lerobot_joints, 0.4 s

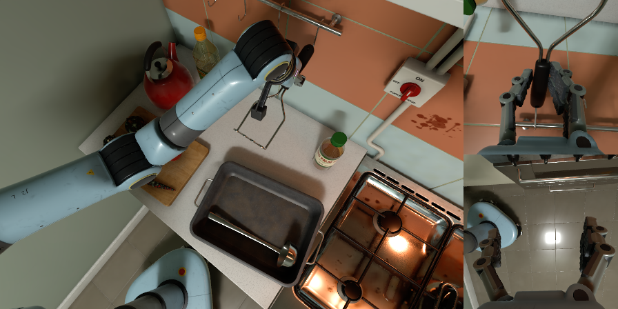R joints 20 10 97 24 -103 142, 508 -249 126, 21 23 -95, 70 -72 -1, 104. L joints 59 26 62 -1 -95 30, 656 556 353, 36 38 -85, -75 66 -3, 24. Torso joints 644. Camera 519 202 846, -5 36 -93, 99 -13 -10
{"right_j1.pos": 19.7, "right_j2.pos": 10.2, "right_j3.pos": 97.1, "right_j4.pos": 23.9, "right_j5.pos": -103.1, "right_j6.pos": 142.0, "right_grip.pos": 100, "left_j1.pos": 59.0, "left_j2.pos": 26.0, "left_j3.pos": 61.8, "left_j4.pos": -0.6, "left_j5.pos": -94.6, "left_j6.pos": 29.6, "left_grip.pos": 23, "t1.pos": 644.4}

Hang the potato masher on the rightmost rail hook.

{"right_j1.pos": 19.7, "right_j2.pos": 10.1, "right_j3.pos": 97.0, "right_j4.pos": 23.8, "right_j5.pos": -103.1, "right_j6.pos": 141.9, "right_grip.pos": 100, "left_j1.pos": 56.3, "left_j2.pos": 26.0, "left_j3.pos": 63.5, "left_j4.pos": -1.6, "left_j5.pos": -91.4, "left_j6.pos": 30.4, "left_grip.pos": 0, "t1.pos": 644.4}
